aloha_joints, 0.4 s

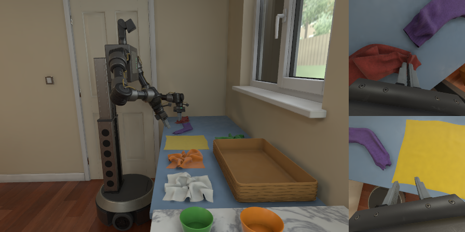R joints 12 55 -43 123 -52 -49 90, 388 -300 897, 40 16 -90, 39 -92 0, 42. L joints 21 -9 -12 73 80 -101 -111, 488 148 829, -1 -26 -96, -72 -67 19, 4. Torso joints 896. Base. Camera 431 -1753 1299, 1 98 -22, 100 -1 -2
[0.365, -0.165, -0.205, 1.269, 1.388, -1.758, -1.931, 0.04, 0.210, 0.966, -0.743, 2.142, -0.902, -0.855, 1.563, 0.38, 0.896, 0.000, 0.000, 0.000]

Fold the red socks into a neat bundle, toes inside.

[0.378, -0.172, -0.198, 1.242, 1.441, -1.752, -1.994, 0.00, 0.211, 0.967, -0.743, 2.143, -0.904, -0.855, 1.566, 0.38, 0.896, 0.000, 0.000, 0.000]
